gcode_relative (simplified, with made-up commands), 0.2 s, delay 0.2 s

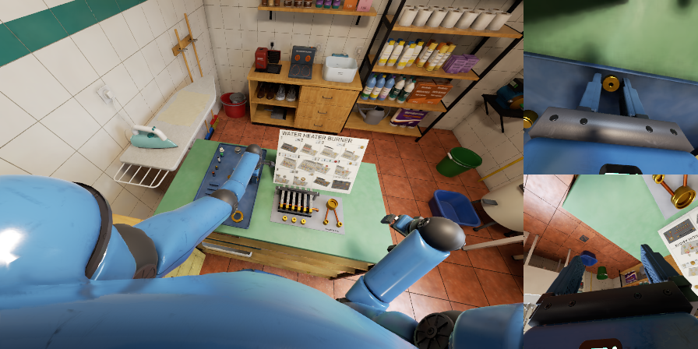R 389 -410 1106, 37 -23 -90, 53 85 1, 94. L 622 175 887, 0 0 -100, -100 -4 0, 32. Base. Camera 100 16 1718, 55 13 -82, 23 -97 0

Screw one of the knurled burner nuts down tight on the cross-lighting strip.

T2 G91 G1 X0.0 Y0.0 Z0.0 A0.0 B0.0 C0.0 S0.2
